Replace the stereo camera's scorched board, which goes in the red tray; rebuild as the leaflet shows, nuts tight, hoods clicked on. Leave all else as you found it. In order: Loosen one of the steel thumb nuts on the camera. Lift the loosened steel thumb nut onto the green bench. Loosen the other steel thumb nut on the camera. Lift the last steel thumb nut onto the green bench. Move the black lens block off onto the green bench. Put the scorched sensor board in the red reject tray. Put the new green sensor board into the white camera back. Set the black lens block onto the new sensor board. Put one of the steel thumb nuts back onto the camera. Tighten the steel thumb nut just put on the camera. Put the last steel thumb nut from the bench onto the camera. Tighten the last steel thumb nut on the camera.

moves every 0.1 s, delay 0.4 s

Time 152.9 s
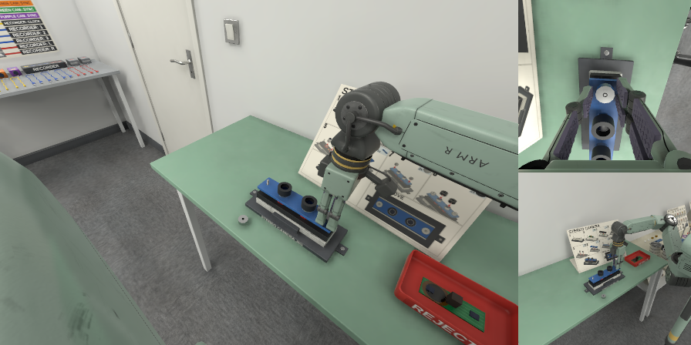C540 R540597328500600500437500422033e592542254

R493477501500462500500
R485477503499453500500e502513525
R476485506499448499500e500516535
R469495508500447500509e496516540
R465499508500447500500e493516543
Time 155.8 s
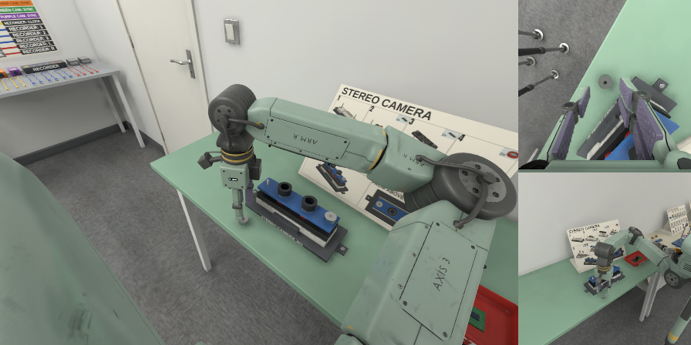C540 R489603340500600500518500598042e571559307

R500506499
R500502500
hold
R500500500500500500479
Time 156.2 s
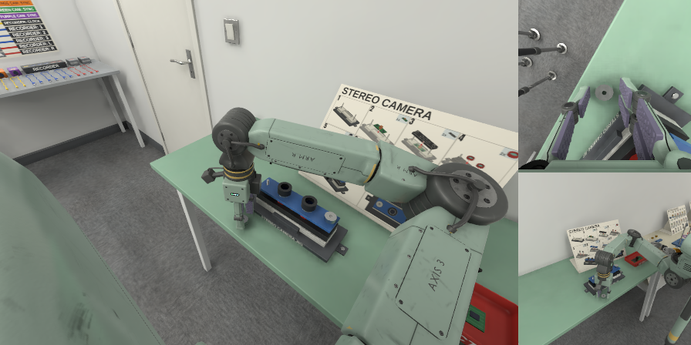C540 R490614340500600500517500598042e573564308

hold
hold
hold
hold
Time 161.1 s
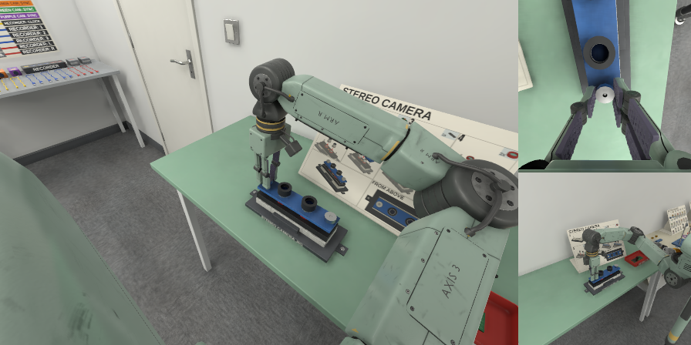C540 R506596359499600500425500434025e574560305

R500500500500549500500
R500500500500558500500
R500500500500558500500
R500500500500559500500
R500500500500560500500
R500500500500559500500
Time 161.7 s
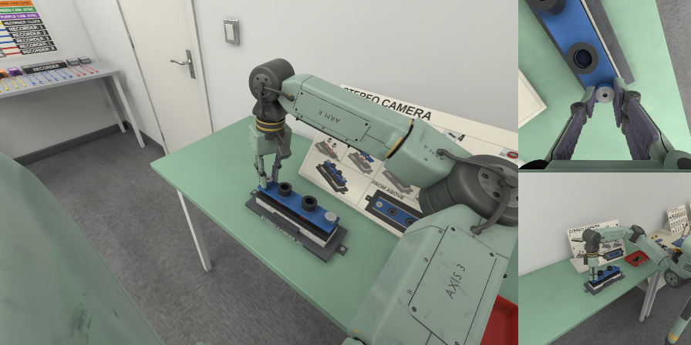C540 R506596359500600501403500475025e575557303

R500500500500561500500e499491496
R500500500500560500500e499495498
R501500500500559500500e500501500
R501500500500559500500e501504501
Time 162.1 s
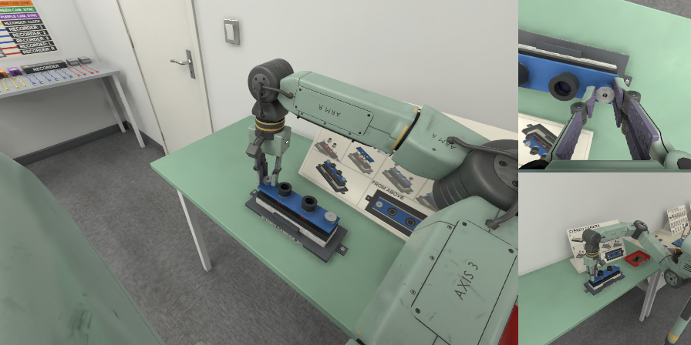C540 R506596359500600500419500559025e574550300

R501500500500559500500e501502500
R501500500500560500500e501500499
R501500500500559500500e501500499
R501500500500559500500e501499499
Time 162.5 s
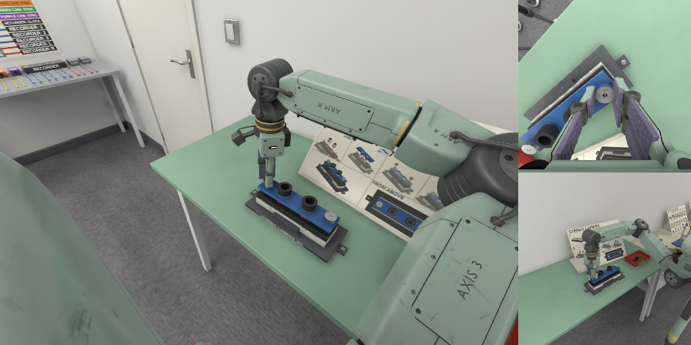C540 R506596359500600500507500600025e573547300

R501501500500560500500e501499499
R501501499500560500500e501500499
R501501499500558500500e500499499
R501501499500559500500e501504501
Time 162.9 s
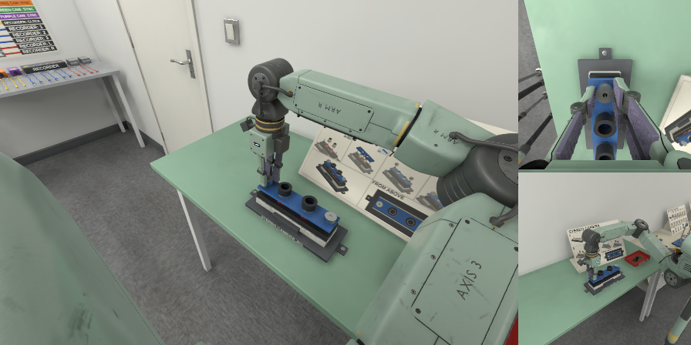C540 R506596359500600500575500566025e573547300

R501501499500559500500e500501501
R501501499499559500500e500502501
R501501499499560500500e500499499
R501501499500558500500e501501500
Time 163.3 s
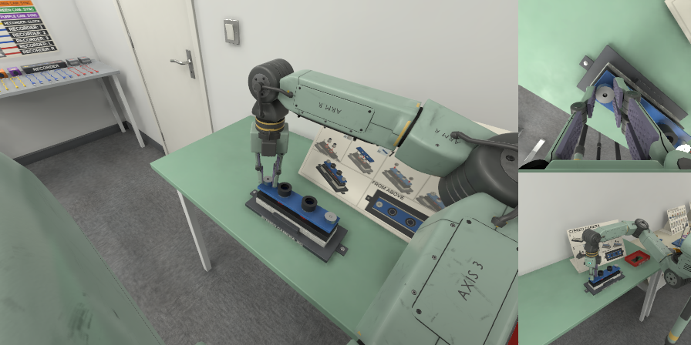C540 R506596359500600501598500482025e573547299

R500501499500560500500e500498499
R500501499500560500500
R500501499500555500500e498489495
R500501499500536500500
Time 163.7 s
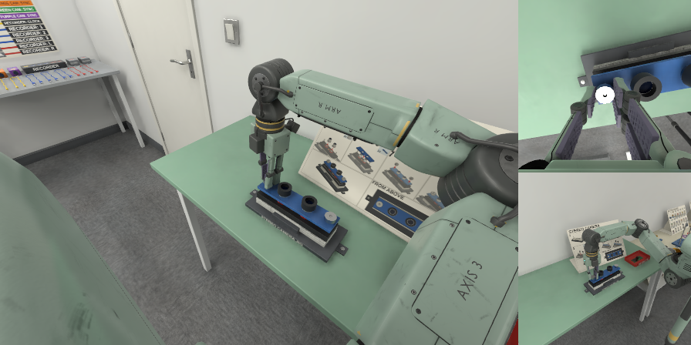C540 R506596359500600500549500413025e573547299

hold
hold
hold
R500500500500500500500
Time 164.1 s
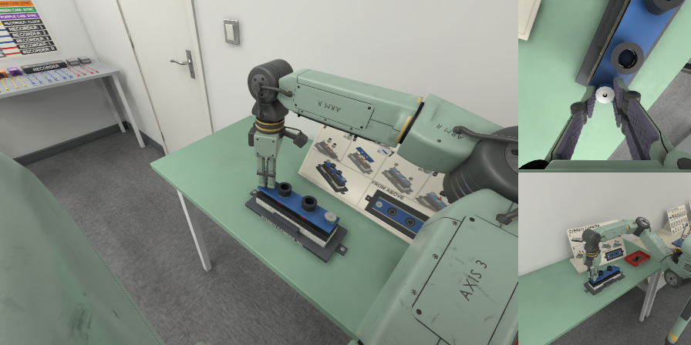C540 R506597359500600500469500405025e573544298

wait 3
R500500500500475500510
R500501499500450500507
R500501499499440500500
R500500500500441500500e503523510
R499500500500441500500
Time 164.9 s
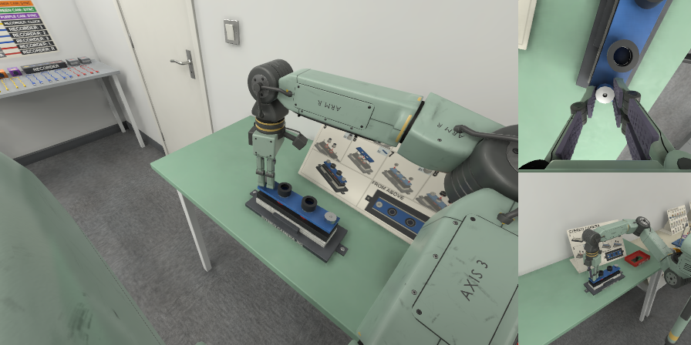C540 R506597359500600500468500405025e573545298

R500500500500440500500
R500500500500440500500e500504502
R500501500500441500500
R500500500500440500500e499498500
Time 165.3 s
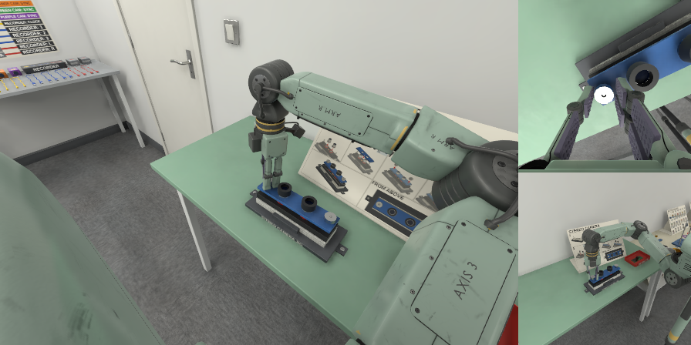C540 R506597359500600500543500410032e574552301

R500500500500440500500e499498500
R500499500500440500500e500500500
R500500500500439500500e500500500
R500500500500440500500
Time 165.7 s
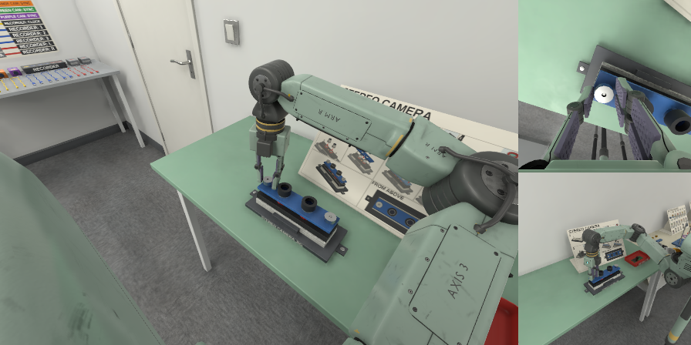C540 R506597359500600500597500477032e575556303

R500500500500440500500e500498499
R500500500500441500500
R500499500501441500500e500497499
R500501500500440500500
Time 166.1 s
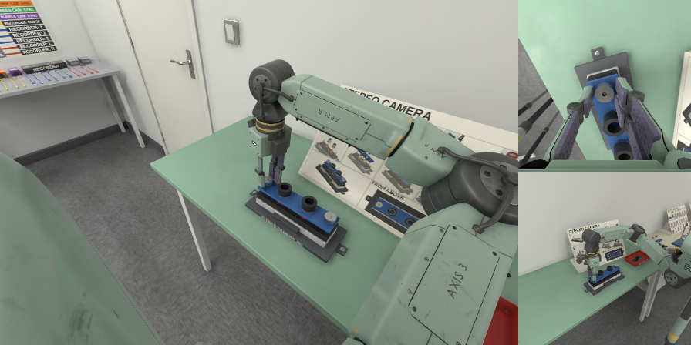C540 R506597359500600500578500562032e574556303

R500500500500440500500e500498499
R500500500500441500500e499499500
R500499500500440500500e500500500
R500500500500441500500e499498500
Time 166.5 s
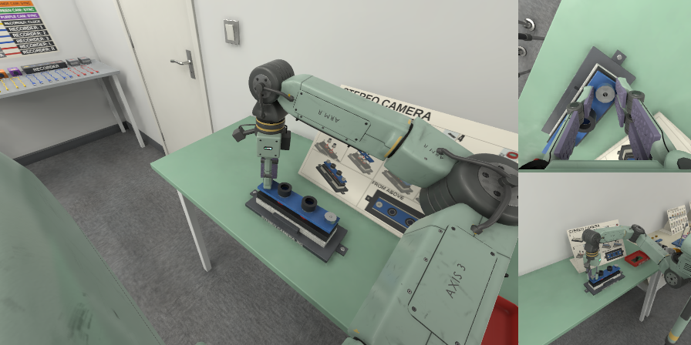C540 R506597359500600500501500600032e574556303

R500500501500440500500e499498500
R500500500500440500500e500497499
R500500500500449500490
R500500500500489500500
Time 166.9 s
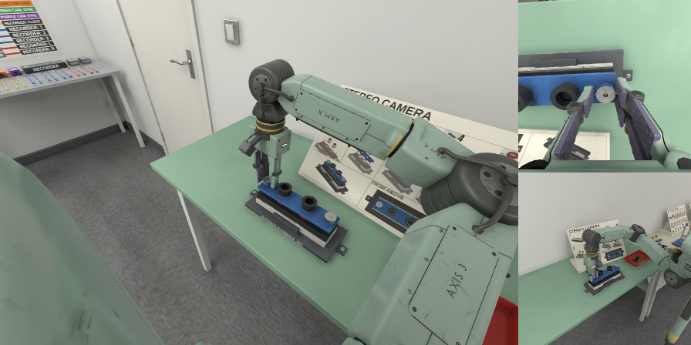C540 R506597359500600500416500554032e574556303

R500501500500534500500
R500500500500555500500
R500500499500560500500e497477490
R500500499500560500500
